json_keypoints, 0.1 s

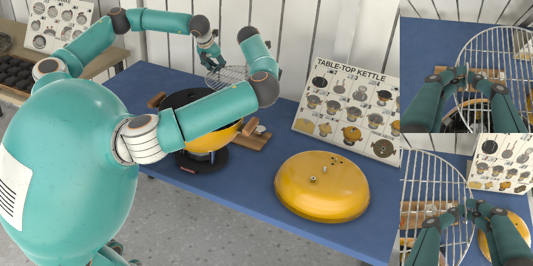R 690 -171 261, 53 -7 -84, 25 -94 24, 0, tips 0 -9 145, 12 7 146, -12 -1 145. L 634 48 261, 49 12 -86, 26 -97 1, 0, tips 0 7 145, 12 -7 146, -12 -1 144. Base. Camera -450 -960 987, 58 58 -57, 71 -71 -1
{"right": {"points": [626.0, -162.3, 362.3, 687.5, -161.7, 258.8, 692.4, -180.5, 263.5], "thumb": [0.0, -9.3, 144.6], "index": [11.5, 6.8, 146.5], "middle": [-11.5, -0.8, 144.6]}, "left": {"points": [575.0, 33.2, 364.7, 636.3, 37.9, 261.2, 631.1, 57.2, 260.9], "thumb": [0.0, 7.5, 145.1], "index": [11.5, -7.3, 146.3], "middle": [-11.5, -1.3, 143.8]}, "base": [0.0, 0.0, 0.000]}

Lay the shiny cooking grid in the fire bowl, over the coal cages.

{"right": {"points": [585.1, -162.7, 365.7, 645.8, -162.0, 261.8, 650.8, -180.8, 266.5], "thumb": [0.0, 1.1, 139.7], "index": [11.5, -2.9, 142.4], "middle": [-11.5, -6.5, 141.7]}, "left": {"points": [532.2, 34.1, 369.0, 592.9, 38.9, 265.1, 587.7, 58.2, 264.9], "thumb": [0.0, -2.5, 140.7], "index": [11.5, 4.6, 140.6], "middle": [-11.5, 1.4, 142.6]}}
